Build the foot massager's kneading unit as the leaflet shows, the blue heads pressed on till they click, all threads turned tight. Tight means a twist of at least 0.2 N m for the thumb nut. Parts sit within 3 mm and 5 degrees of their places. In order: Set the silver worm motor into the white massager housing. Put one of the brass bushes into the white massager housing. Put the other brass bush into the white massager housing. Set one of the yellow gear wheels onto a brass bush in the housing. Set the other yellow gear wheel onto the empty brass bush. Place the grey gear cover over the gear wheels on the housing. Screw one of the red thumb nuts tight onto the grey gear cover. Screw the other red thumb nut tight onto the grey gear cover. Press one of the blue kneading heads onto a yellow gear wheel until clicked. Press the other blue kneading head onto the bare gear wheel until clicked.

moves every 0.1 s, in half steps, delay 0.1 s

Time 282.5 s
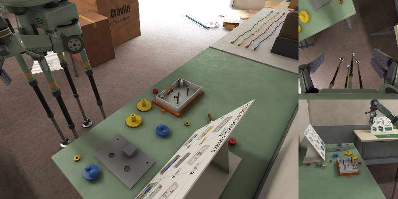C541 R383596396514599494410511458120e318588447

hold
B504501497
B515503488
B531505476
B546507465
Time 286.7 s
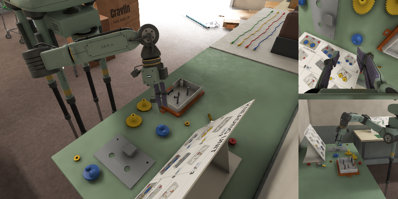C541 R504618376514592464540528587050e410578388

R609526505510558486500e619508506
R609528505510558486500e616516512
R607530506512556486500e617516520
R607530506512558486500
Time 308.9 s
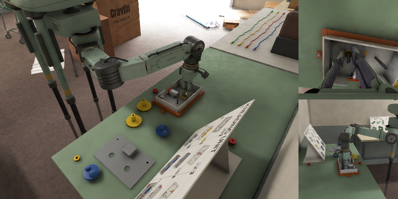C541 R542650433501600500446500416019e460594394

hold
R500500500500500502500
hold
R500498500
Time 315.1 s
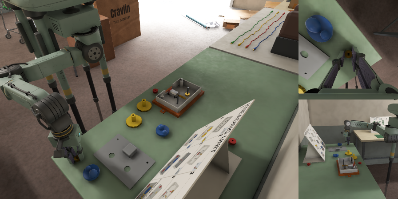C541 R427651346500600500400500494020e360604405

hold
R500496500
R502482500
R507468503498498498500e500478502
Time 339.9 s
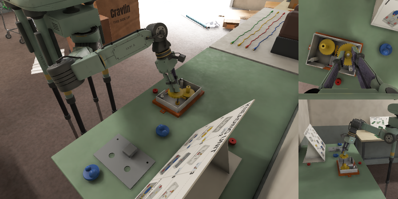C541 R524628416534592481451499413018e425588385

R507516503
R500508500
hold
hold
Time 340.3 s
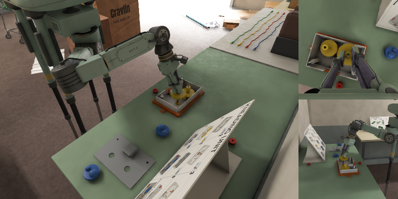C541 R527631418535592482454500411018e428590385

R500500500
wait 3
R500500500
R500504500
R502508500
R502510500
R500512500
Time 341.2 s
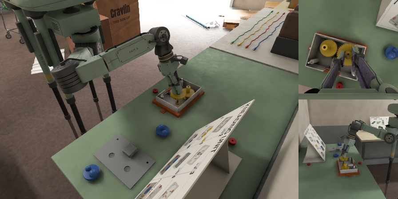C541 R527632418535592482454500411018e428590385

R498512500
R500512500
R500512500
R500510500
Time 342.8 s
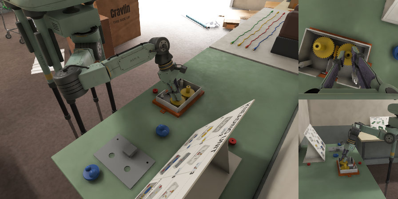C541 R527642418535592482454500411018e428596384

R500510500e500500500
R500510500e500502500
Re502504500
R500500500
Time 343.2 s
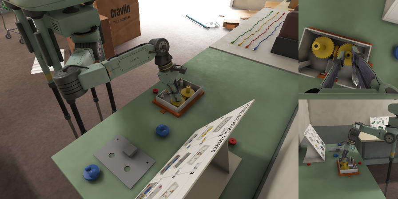C541 R527643418535592481454500411018e428596384

R500498500
hold
hold
hold
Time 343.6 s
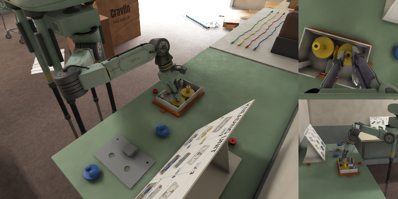C541 R527643418535592482454500411018e428596384

hold
R500498500500500500536
hold
hold
hold
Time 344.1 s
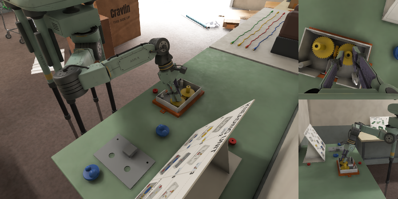C541 R527642418535592482454500411027e428596384

hold
hold
hold
hold
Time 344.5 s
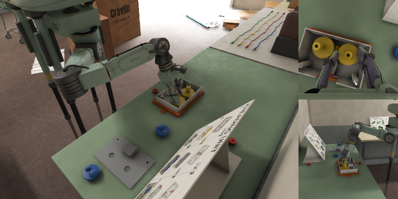C541 R527642418535592482454500411054e428596384

R500496500
R500482500
R500464498
R495444493500506500500
R484434480500516500500
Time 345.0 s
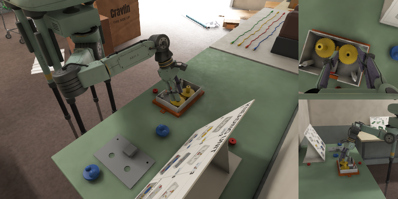C541 R527637417535592482454500411054e428594384

R465446453500538500500e470462505
R447468426500558500500e454464504
R436486412500570500500e448470505
R431494408500572500500e450478505
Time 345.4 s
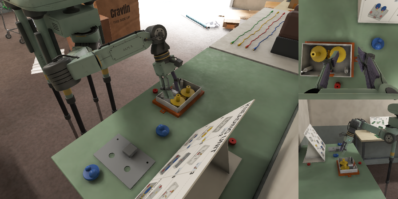C541 R519628406528592472429500429054e422587385

R431502408498574500500e456482506
R432504410498572500500e463484507
R434506412498572500500e468488505
R432508412500572500500e472490505
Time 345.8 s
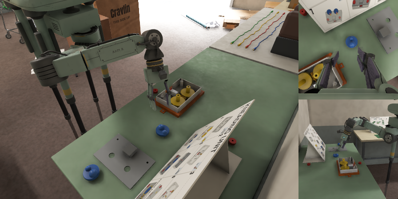C541 R504628388511592462403500474054e413583386

R434510414500572500500e476494504
R432512412498572502500e480496503
R432516412498572502500e486498502
R437518418498568500500
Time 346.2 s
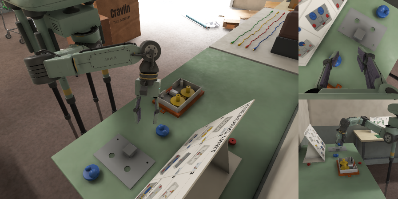C541 R490630369490592461403500526054e407582387

R445524426498560500500e492500501
R451532438498552502500e497486505
R468532459498534500500e499486504
R484528480498518500500
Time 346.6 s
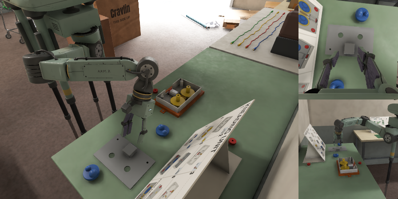C541 R479636355474591468422500563054e405582388

R497518494
hold
R500500500
hold
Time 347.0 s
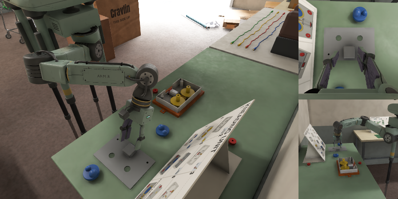C541 R478639353473591469425500566054e406582388

hold
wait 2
R498512498
R493524497
R489536494
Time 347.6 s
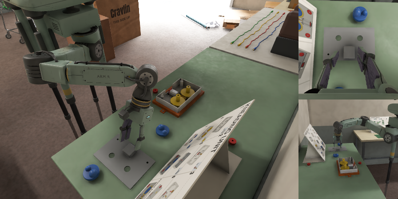C541 R478640353473591469425500566054e405582387

R491538493
R493534495
R497520496
R498510498
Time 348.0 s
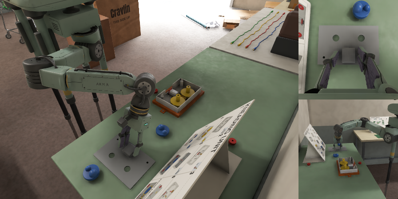C541 R476647352473591469425500566054e404586387

hold
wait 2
R500500500500500500477
hold
hold
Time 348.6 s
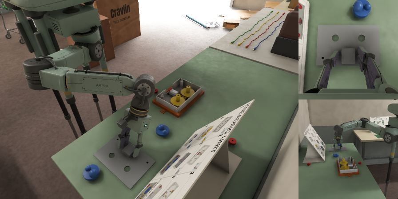C541 R476648352473591469425500566054e403587386

hold
hold
hold
hold
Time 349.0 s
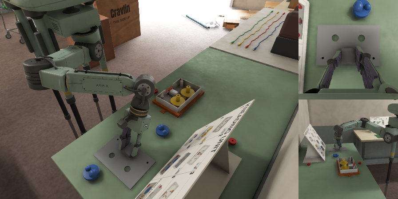C541 R476648352473591469425500566039e403587386

hold
R502490500
R502474502e501482504
R509458515500492500500e501472508
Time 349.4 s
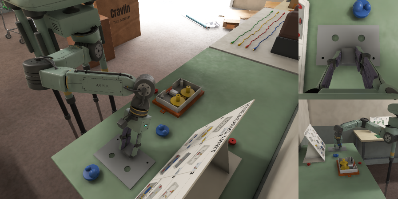C541 R476648352473591469425500566039e403587386

R520446535500482500500e501468508
R535450559500468500500e503472508
R546460579500458500500e509476507
R554472590500452500500e515482504
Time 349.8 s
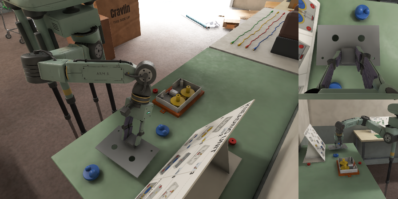C541 R480638359478591466417500556039e404581388

R557476596500448502500e520488501
R558478598502448502500e526488499
R555480596502448500500e529490501
R557482596502448500500e532492498
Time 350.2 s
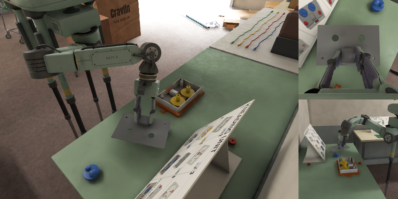C541 R490633376489591460404500527039e408578389

R558484598500446500500e540494499
R558486598500448500500e547494500
R558488600500448500500e549496500
R557488596502448500500e553498501
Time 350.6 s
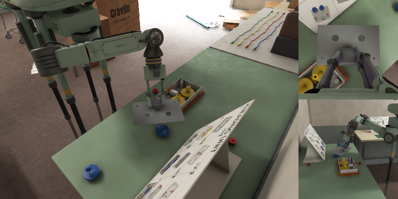C541 R503629398506591459401500485039e416576389

R558490598502446500500e557500502
R558492598502448500500e560502504
R558496600500448500500e564504505
R552502588500452500500e560508506
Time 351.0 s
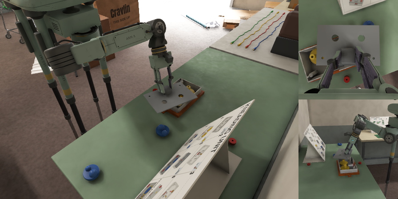C541 R513627416518591464411500454039e428576389

R541512570500462498500e547512504
R529520548502474498500e533514502
R515522526502486500500
R503516508
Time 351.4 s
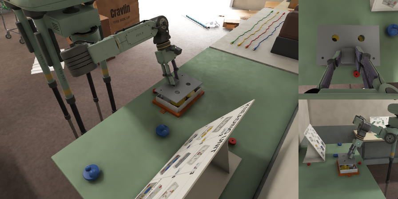C541 R523629433529591471430500429039e439577391

hold
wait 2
R500500500
hold
hold
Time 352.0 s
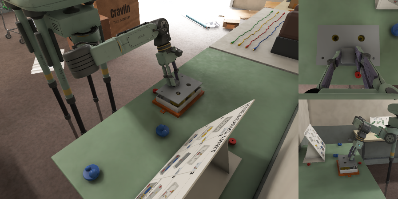C541 R524631435530592473432500426039e440579390

hold
R500500498
R502504498
R502508498
R502510500
R500510500
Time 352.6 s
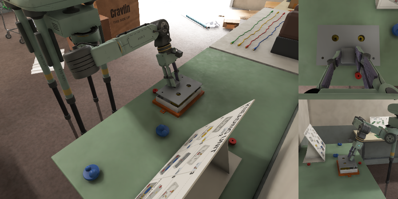C541 R525633434530592473432500426039e440579390

R500510502
R500512500
R500512500
R500512500
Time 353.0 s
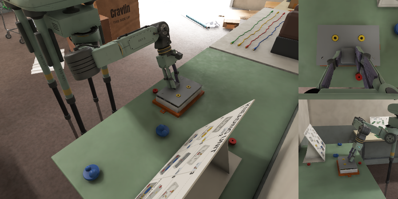C541 R525635434530592473432500426039e440580390

R500510500
R500510500
R500510500
R500510500
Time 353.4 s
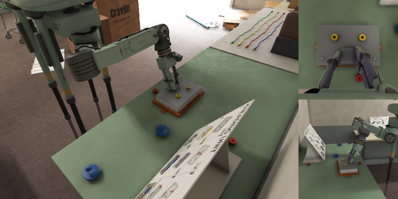C541 R525637434530591473432500426039e440582389

R500510500500500500500
R500498500
hold
hold
hold
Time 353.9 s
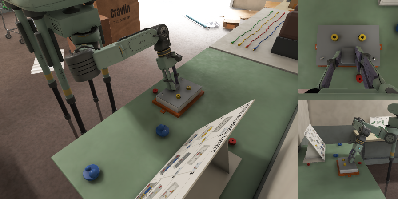C541 R525637434530591472432500426039e440582389

R500498500
hold
R500496500500500500512
hold
hold
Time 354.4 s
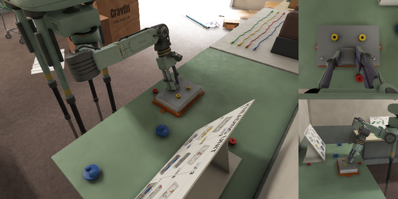C541 R525637434530591472432500426044e440582389

hold
R498494500
R498478500
R489468504505498503500
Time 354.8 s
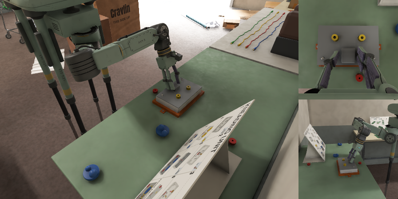C541 R525636434530591472432500426051e440581389

R471466509509494507500
R452482514516490511500
R437508521521488517500e459524485
R431530524522488521500
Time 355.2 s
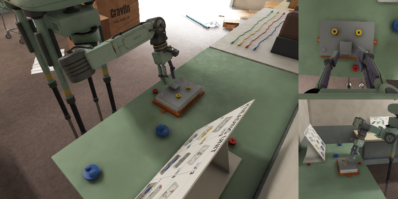C541 R518631437526595482436503423051e436582388

R433538522519490525500
R442538518517492527500
R460536513515494526500
R477532508510496521500
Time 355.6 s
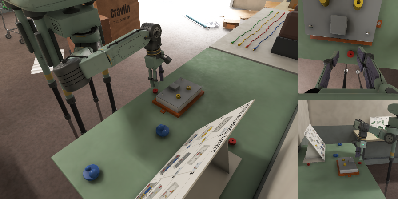C541 R505638441510599496441503419051e430588386

R490524504507498517500
R496514503504500511500e513500502
R498506500
hold
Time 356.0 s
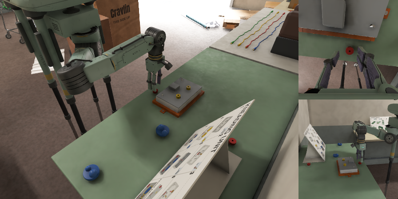C541 R503643442500600500442500419051e432591385

hold
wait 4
R500510498500500500490
R497522496
R497532496
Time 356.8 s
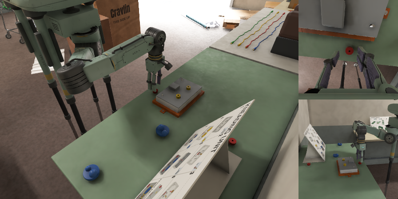C541 R502643442500600500442500419051e432591385

R498534498
R498528500
R498518500
R500508500
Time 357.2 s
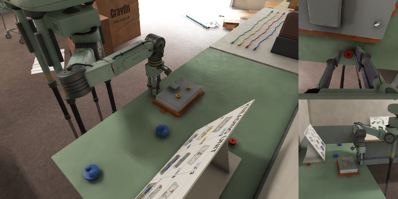C541 R502650441500600500442500419041e432595384

hold
hold
hold
R500500500500500500476
hold
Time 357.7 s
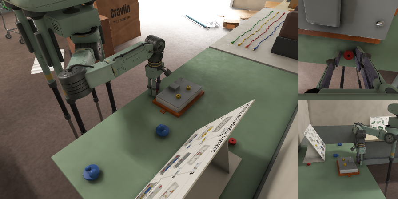C541 R502651441500600500442500419041e432596384

hold
hold
hold
hold
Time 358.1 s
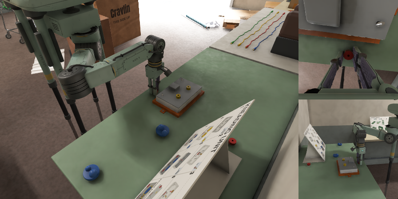C541 R502651441500600500442500419026e432596384

hold
hold
R500490500e500488502
R502474500e500480502
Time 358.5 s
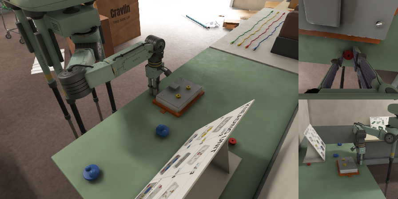C541 R502651441500600500442500419025e432596384

R509454503497496496490e503474504
R517436505497492492500e509470507
R534422508496488487500e518464511
R555414513493482481500e529458515
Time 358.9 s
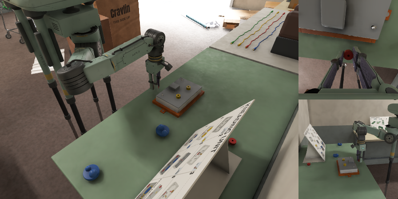C541 R504642442503600499444501417025e432591385

R574428520493474481500
R590452525493470485500
R598480526495466495500
R598498526499466506500e595498534
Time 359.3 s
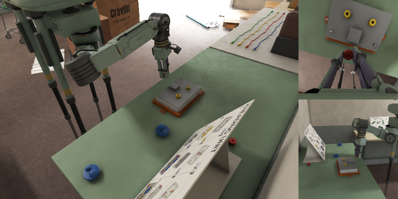C541 R518628445514599496458502409025e442585389

R581516522500470514500e587506536
R560528518503478518500e575512534
R537534512503486518500
R517530505502494512500
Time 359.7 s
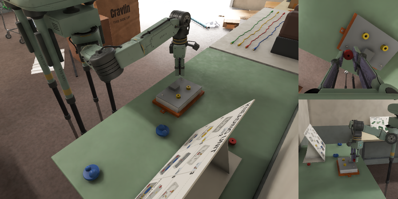C541 R535630450506600499479500402025e461586396

R504520501501498506500
R500510500
R500504500
hold
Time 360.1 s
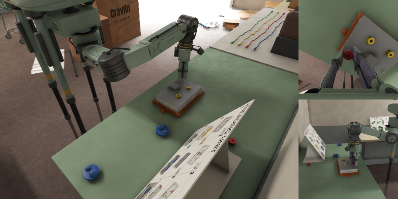C541 R537634450500600500481500402025e465588398

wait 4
R500502500
R500504500
R502508500
R502510500
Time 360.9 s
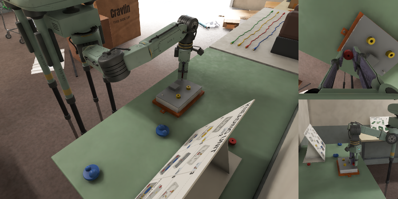C541 R537635451500600500481500402025e465588398

R500510500
R500510500
R500512498
R500512500
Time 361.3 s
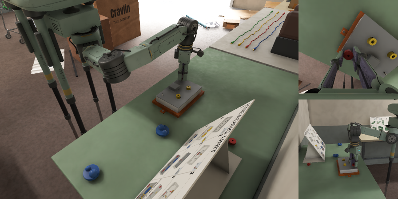C541 R537636451500600500481500402025e465590398

R500512500
R500512500
R500510500
hold
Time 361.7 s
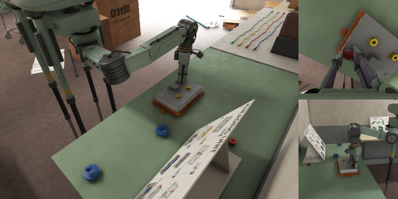C541 R537638450500600500481500402025e465591397

hold
R500510500500544500500e496488501
R500510500500586500500e494476503
R500510500500608502500e494476503
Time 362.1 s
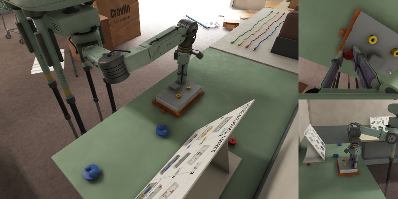C541 R537638450501600500471500404025e465590397

R500508500500610502500e494478503
R500508500500610500500e494478503
R500508500500610500500e494478503
R500508500500612500500e495476505
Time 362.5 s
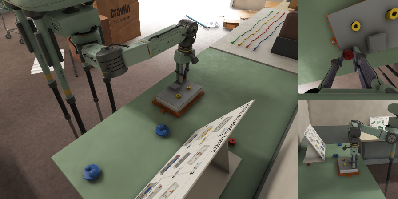C541 R537638450501600500409500459025e463584398

R500506500500610500500e493474505
R500506500502608500500
R500506500502612500500e500500500
R500506500500612500500
